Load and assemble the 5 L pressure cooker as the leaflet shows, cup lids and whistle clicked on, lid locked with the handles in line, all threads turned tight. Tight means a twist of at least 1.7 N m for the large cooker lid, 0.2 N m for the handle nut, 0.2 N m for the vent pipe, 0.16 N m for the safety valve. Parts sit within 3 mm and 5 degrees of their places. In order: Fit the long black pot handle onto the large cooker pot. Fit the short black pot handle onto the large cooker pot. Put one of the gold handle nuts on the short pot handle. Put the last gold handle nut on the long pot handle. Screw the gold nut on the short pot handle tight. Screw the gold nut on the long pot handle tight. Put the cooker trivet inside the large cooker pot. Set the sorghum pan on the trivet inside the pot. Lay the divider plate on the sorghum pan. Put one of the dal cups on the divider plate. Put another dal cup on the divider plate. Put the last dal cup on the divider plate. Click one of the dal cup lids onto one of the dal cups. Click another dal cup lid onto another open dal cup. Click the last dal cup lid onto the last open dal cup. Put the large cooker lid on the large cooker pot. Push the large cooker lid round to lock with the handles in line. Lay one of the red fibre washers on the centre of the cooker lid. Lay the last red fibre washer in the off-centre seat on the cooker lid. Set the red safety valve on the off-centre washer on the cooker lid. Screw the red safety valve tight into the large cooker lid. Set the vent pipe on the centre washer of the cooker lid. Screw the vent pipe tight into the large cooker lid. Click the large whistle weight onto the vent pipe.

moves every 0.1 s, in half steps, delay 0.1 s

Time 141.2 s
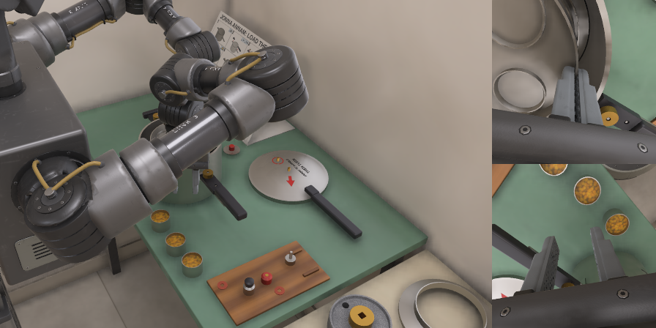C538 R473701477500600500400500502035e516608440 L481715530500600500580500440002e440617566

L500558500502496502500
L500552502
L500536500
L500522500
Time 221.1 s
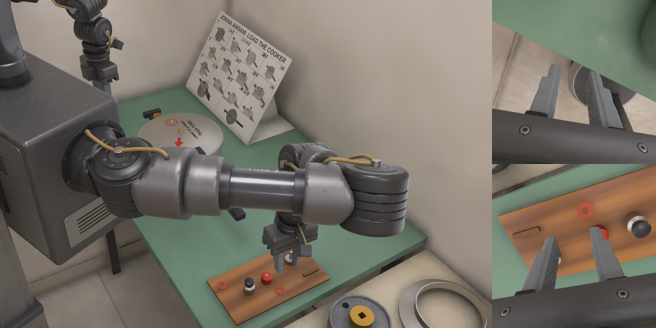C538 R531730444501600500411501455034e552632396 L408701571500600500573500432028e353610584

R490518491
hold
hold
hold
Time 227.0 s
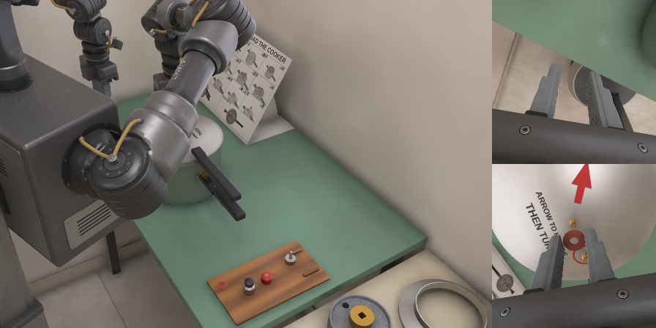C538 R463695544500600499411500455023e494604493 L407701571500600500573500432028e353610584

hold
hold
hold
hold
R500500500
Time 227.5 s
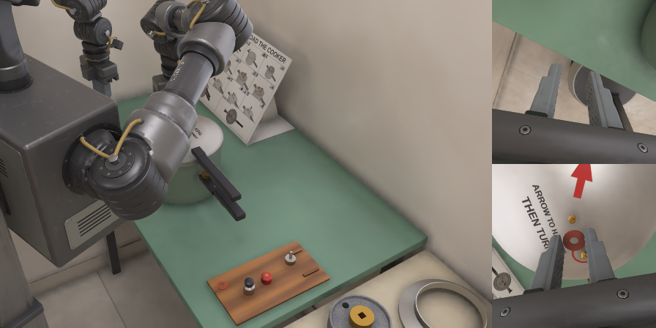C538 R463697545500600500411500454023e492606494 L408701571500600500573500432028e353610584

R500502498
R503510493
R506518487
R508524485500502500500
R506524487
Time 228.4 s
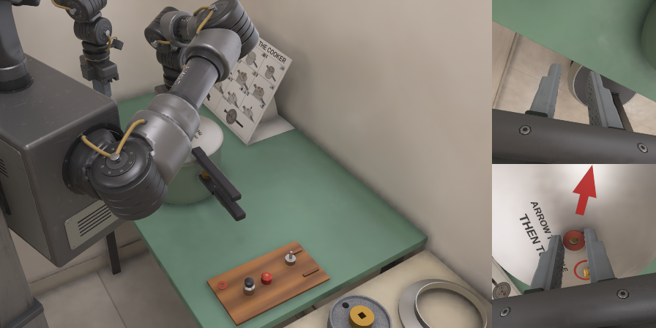C538 R464703542500600500411500455023e496610494 L408701571500600500573500432028e353610584

hold
R500504498
R500508498
R500512500
R500512500500500500510
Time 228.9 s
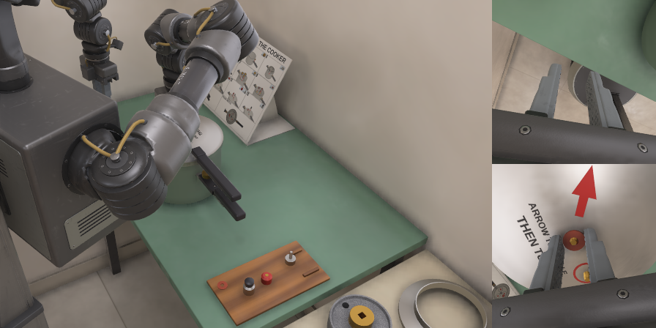C538 R464704542500600500411500455023e496611495 L408701571500600500573500432028e353610584

R500508500500500500508
hold
hold
hold
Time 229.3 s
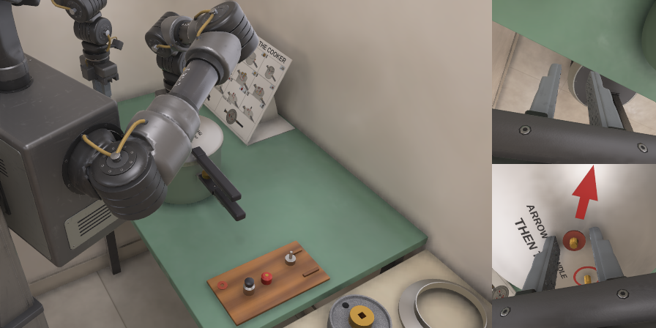C538 R464706542500600500411500455031e496612495 L408701571500600500573500432028e353610584

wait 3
R500488500 L511498490
R503474504 L525494480
R514458522 L550490459
R533452543 L574484443
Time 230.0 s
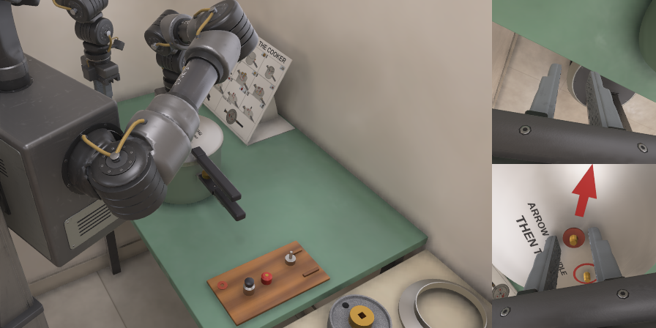C538 R464704542500600500411500455031e496611494 L409701569500600500573500432028e355610584

R570456555 L595480425500502500500
R602470550e499488496 L606480418e627472473
R625486534e519496491 L611478413e634472462
R635496518e532504487 L615476410e632474452
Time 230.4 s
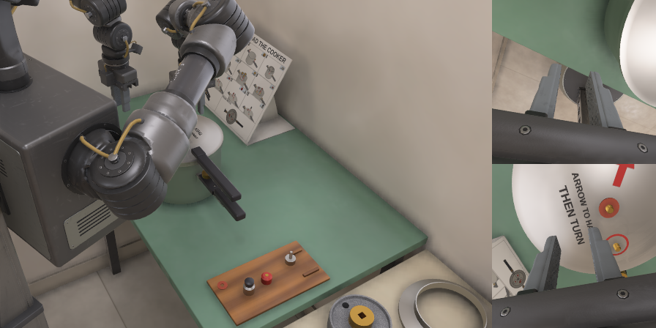C538 R475696551500600500411500455031e493607494 L426697556500600500573500431028e375606581

R636510500e546514482 L613476408e624482443
R632516488e549516480 L611478411500502500500e617484438
R618522478 L602480418e605486434
R595524472 L588482431
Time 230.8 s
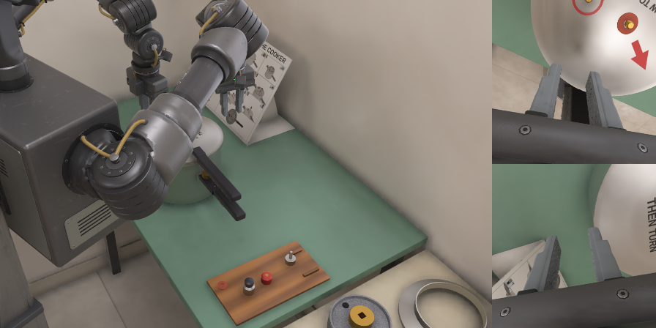C538 R502697552500600500411500455031e501609491 L448693539499600500573501431028e400601570

R564522473e547520478 L564486449
R539514479e534516484 L539490467
R516506489 L518496485
hold
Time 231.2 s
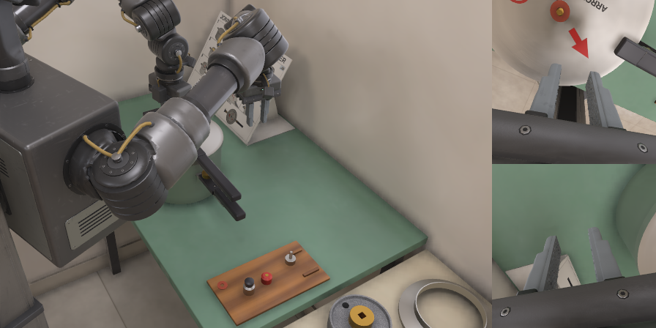C538 R517701547500600500411500455031e510613487 L462690527499600500572501431028e414600559

hold
hold
hold
B500500497
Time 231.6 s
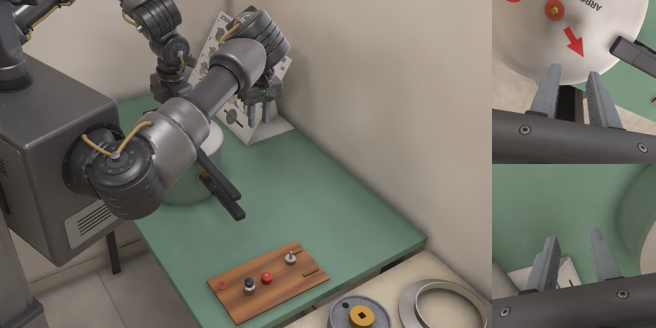C538 R517701547500600500411500455031e510613487 L462690527499600500572501431028e414600559

B499500489
B498500476
R502500498 L502498498 B496500462
R505500495 L503498495500502500500 B495500451
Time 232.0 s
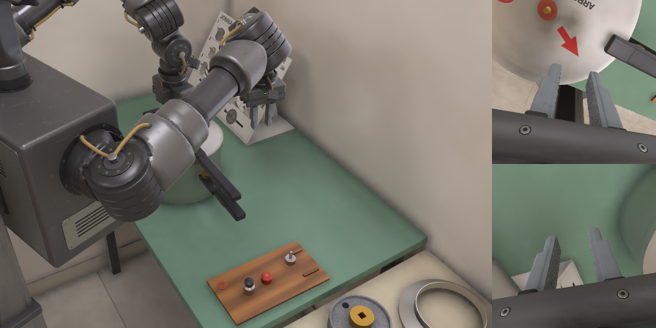C538 R521701542500600500409500459031e512613479 L465690524499600500569500428028e421600557

B494500441
R501498496 L501500496 B493500433
R500498498 B493500427
L500500498 B492501422
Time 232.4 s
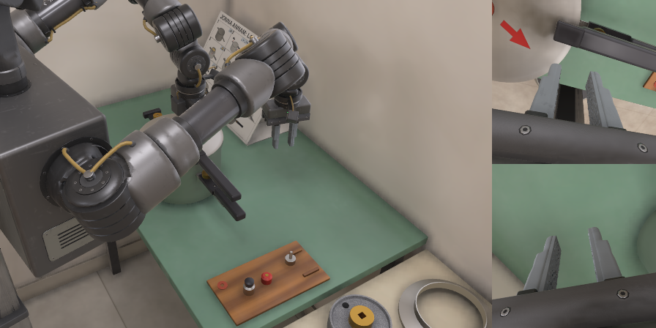C538 R536701515500600500403500476031e516613454 L478690508499600500554500416028e441600548

B492501420
B492501422
B493501425
B493501429
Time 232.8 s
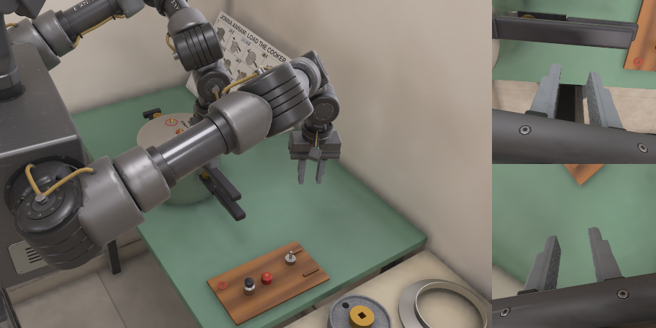C538 R547701483500600500400500496031e516613431 L489690488499600500536500407028e458600537

B493500435
B494500443
B495500453
R498500502 B497500464
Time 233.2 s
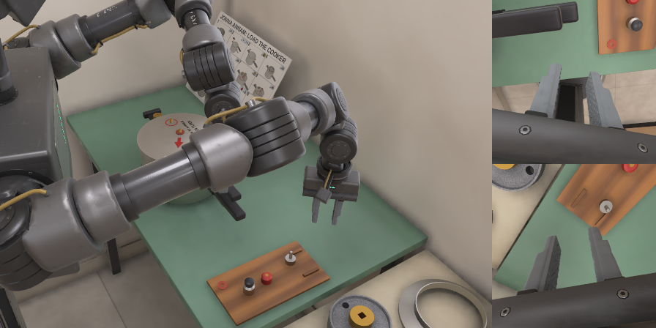C538 R550701452500600500401500516031e510613406 L494690467499600500518501402028e474600521

L499500504 B498500477
R499500506
R499500506 L499500506
hold
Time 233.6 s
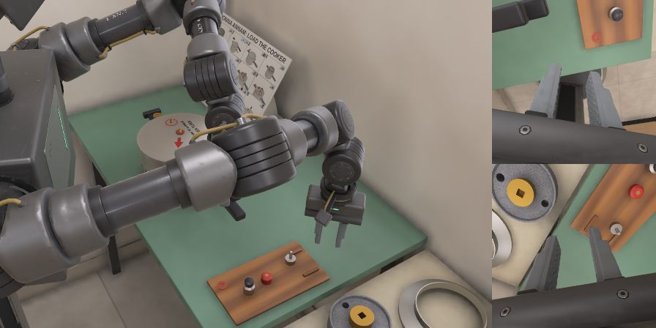C538 R550701439500600500403500523031e507613397 L495690459499600501510501401028e479600515

R500500502
hold
hold
hold
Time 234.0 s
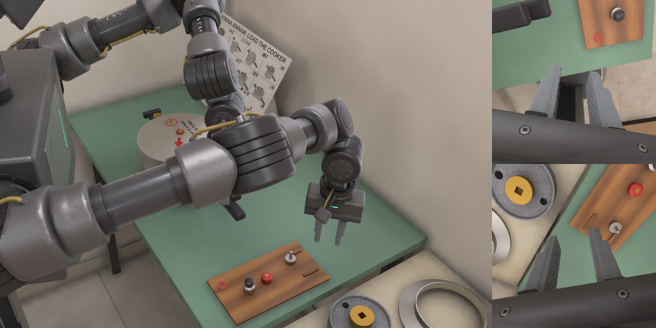C538 R550701440500600500403500523031e507613398 L495690460500600500510500401028e479600515

hold
L499510496
L500524490500498500506
L501548480500494500500
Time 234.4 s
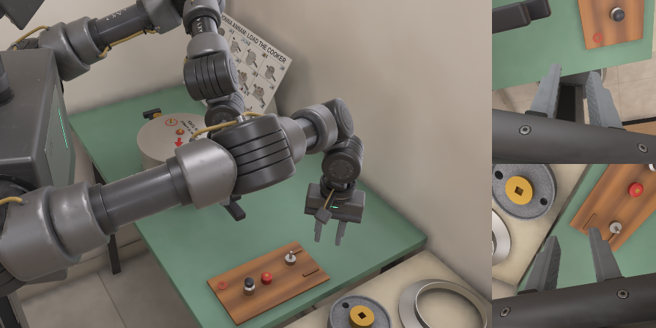C538 R550701440500600500403500523031e507613398 L495691459500600500510500401028e480601514

L501572469500492500500
L500596462500490500500
L499612456500490500500
L500618453500488498500
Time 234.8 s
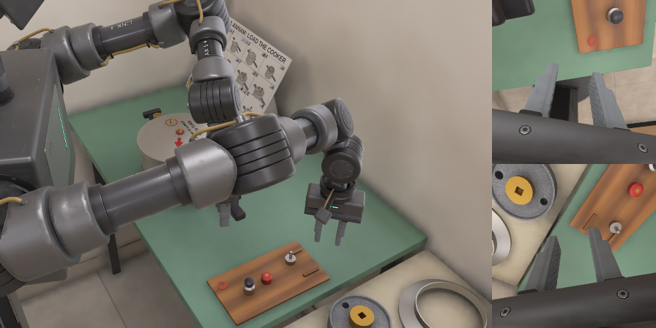C538 R550701440500600500403500523031e507613398 L495706453499600500516501401034e485614507

L501620455500488498500
L500608464500490498500e511578454
L499590472500492498500
L499564482500494498500
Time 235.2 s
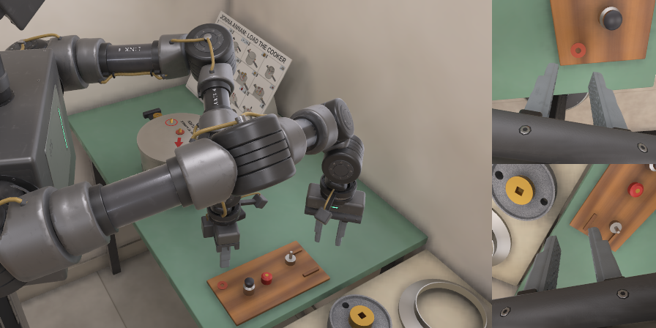C538 R550701440500600500403500523031e506613398 L495728445499600500523501403034e487631497

L500540490
L500520498500498500500
hold
hold
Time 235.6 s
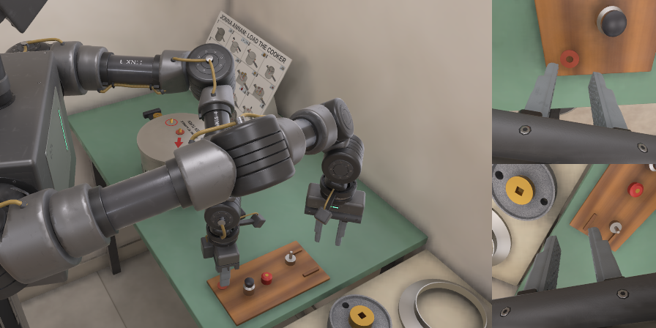C538 R550701440500600500403500523031e506613398 L495736443500600501525501403034e488635495

L500512502
L501524506498498498500
L499538508
L499540508
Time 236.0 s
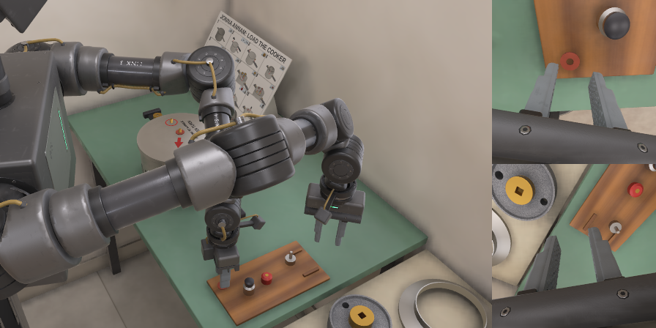C538 R550701440500600500403500523031e506613398 L495738444500600500526500403034e488637495

L499536506
L500526502
L500514500
hold
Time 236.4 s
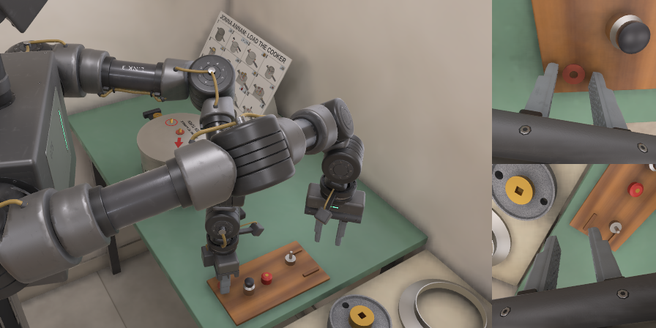C538 R550701440500600500403500523031e506613398 L495745445500600500526500404034e488643496

L500502500500500500484
hold
hold
hold
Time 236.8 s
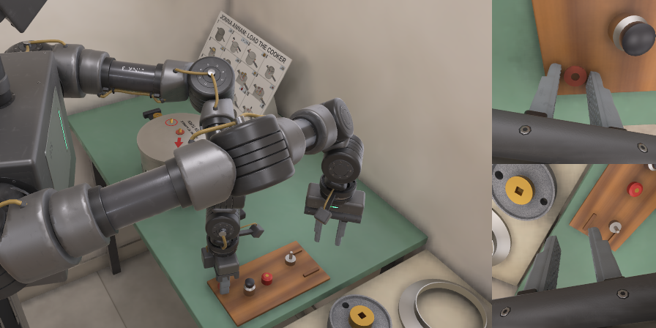C538 R550701440500600500403500523031e506613398 L495745445500600500526500404023e488643496

hold
hold
L500500500500500500495
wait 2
L500488500
L499472504
L494442515
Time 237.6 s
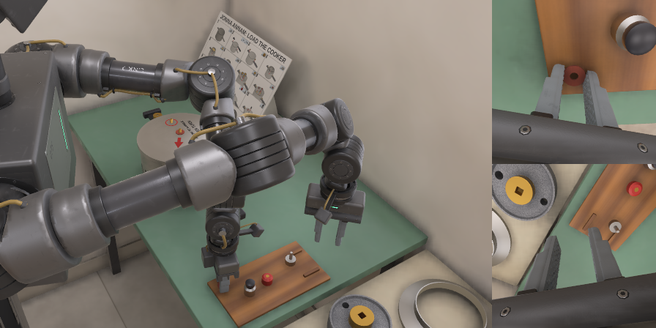C538 R550701440500600500403500523031e506613398 L495744445500600500526500404022e488642496

L487422531
L479408554
L472408576e489422581
L466414591e481422596
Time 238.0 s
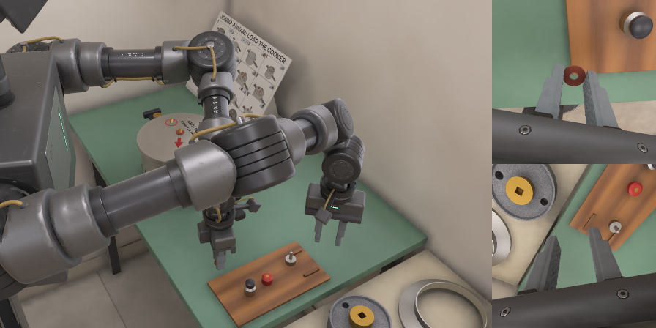C538 R550701440500600500403500523031e506613398 L493729452501600500526500404022e488632503

L462420600e473426604
L458426604e464434611
L459432606e455440609
L457436608e447446608
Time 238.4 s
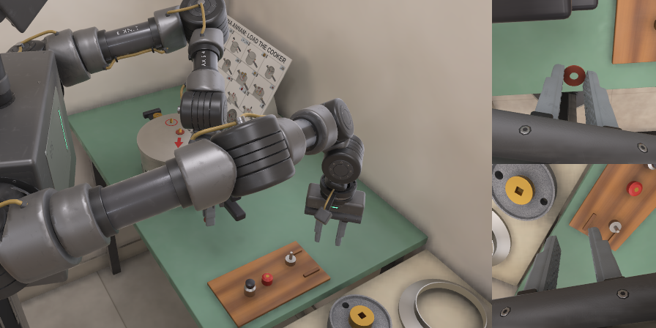C538 R550701440500600500403500523031e506613398 L485712474501600499526499404022e481615528

L457440608500498502500e437450612
L458442612e426454614
L456446613e415458611
L454450615
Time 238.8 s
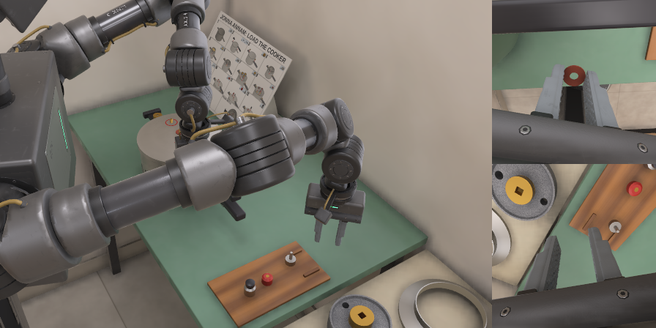C538 R550701440500600500403500523031e506613398 L478702493501600499527499404022e471608545

L456454615
L456458615
L455462617e377482591
L453468619e370484582
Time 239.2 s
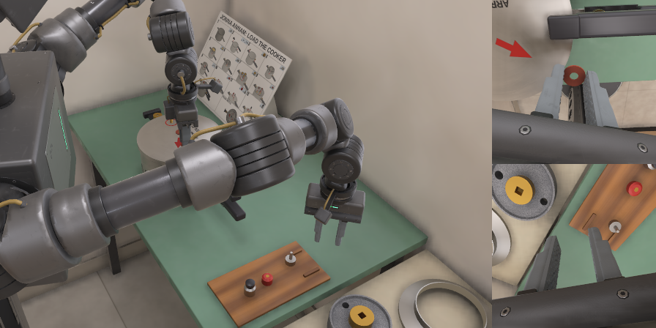C538 R550701440500600500403500523031e506613398 L469693515500600499527499404022e451603567

L453474619e367500577
L453484619e372526570
L455498621e376532559
L461522606e400540545
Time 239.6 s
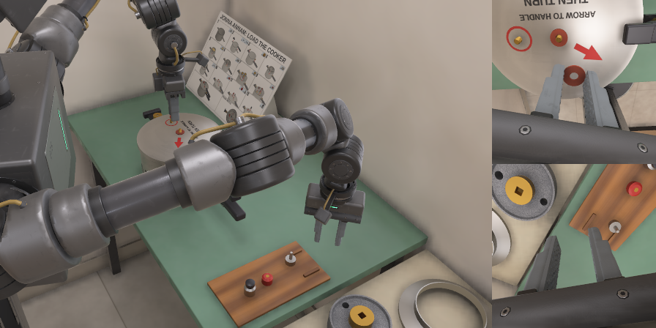C538 R550701440500600500403500523031e506613398 L459689541500600499527499404022e419605586

L469540584e429548534
L480546552e463544522
L490538526
L499522508
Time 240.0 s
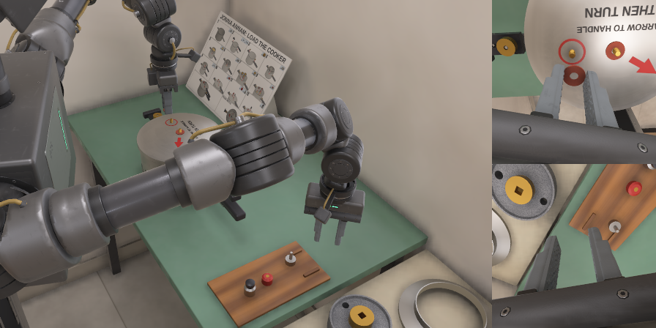C538 R550701440500600500403500523031e506613398 L455696553500600499527499404022e410612590

hold
L500500500
hold
hold
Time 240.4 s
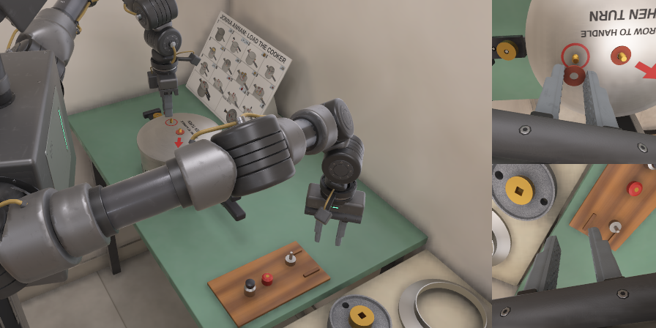C538 R550701440500600500403500523031e507613398 L455698553500600500527500404022e410614591

L504508501
L511518502
L511524502
L506524501
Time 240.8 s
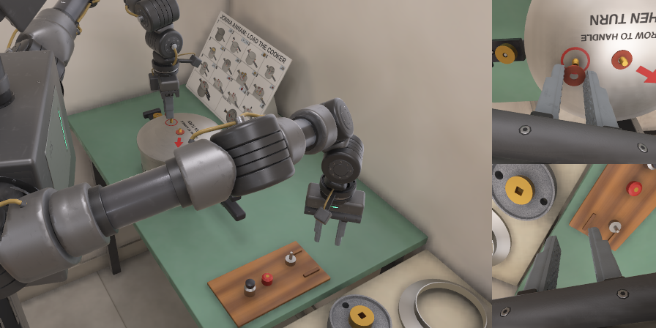C538 R550701440500600500403500523031e507613398 L456700554500600500527500404022e410614591

L504520499
L500516500
L500510500
hold
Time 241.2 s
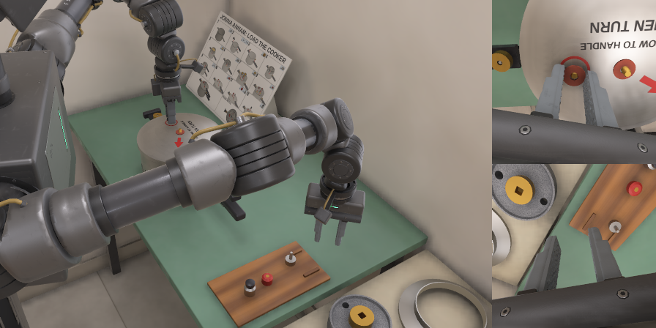C538 R550701440500600500403500523031e507613398 L457704554500600499527499404022e412616591

hold
hold
L500506500
L500514500500500500510
L500514500
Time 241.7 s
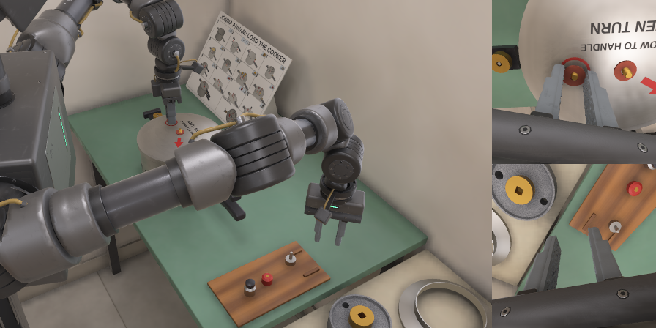C538 R550701440500600500403500523031e507613398 L457705554500600500527500404022e413617591

hold
hold
hold
hold
R505500491 L500490500
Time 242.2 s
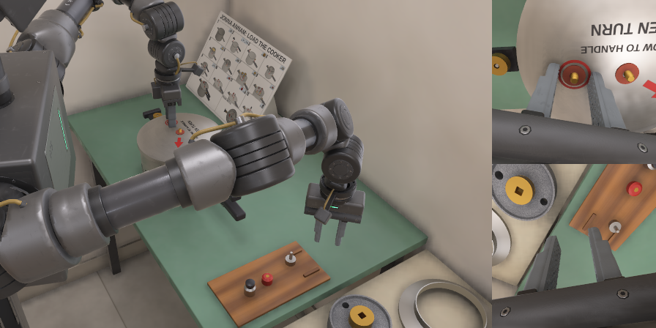C538 R550701440500600500403500523031e507613398 L457706554500600500527500404032e413617591

R511500480 L503474495
R524500460 L519452479500498500500
R533500442 L539440457e546444472
R547500417 L565446430500496500500e584432454
